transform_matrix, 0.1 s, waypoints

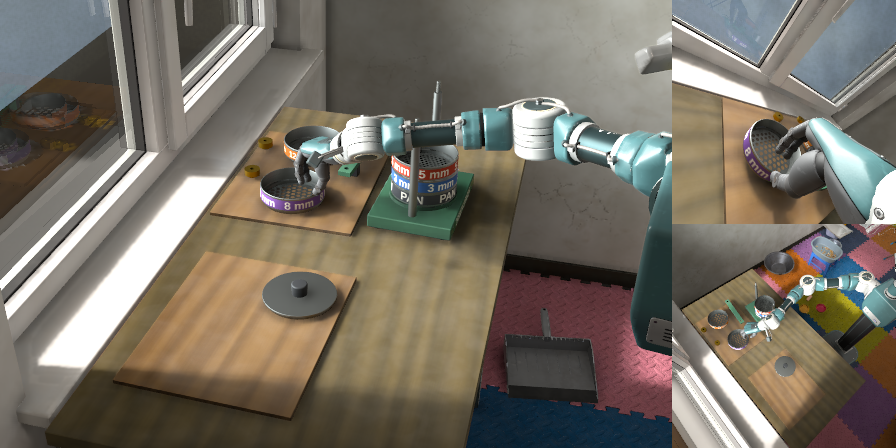R 795 -319 78, 24 -13 -96, 85 -44 27, 25, tips 15 26 125, 24 66 126, 6 66 125, -10 41 66, -21 39 59. Base. Camera 66 1204 1052, 34 -77 -54, -91 -41 0
matrix: 0.462 0.855 0.238 0.795 0.887 -0.443 -0.129 -0.319 -0.005 0.270 -0.963 0.078; gripper: 0.025; thumb: 0.015 0.026 0.125; index: 0.024 0.066 0.126; middle: 0.006 0.066 0.125; ring: -0.010 0.041 0.066; little: -0.021 0.039 0.059
base: 0.000 0.000 0.000

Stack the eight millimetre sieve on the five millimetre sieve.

matrix: 0.457 0.858 0.234 0.794 0.889 -0.438 -0.131 -0.319 -0.010 0.268 -0.963 0.043; gripper: 0.012; thumb: 0.015 0.032 0.125; index: 0.024 0.058 0.126; middle: 0.006 0.059 0.125; little: -0.022 0.039 0.058
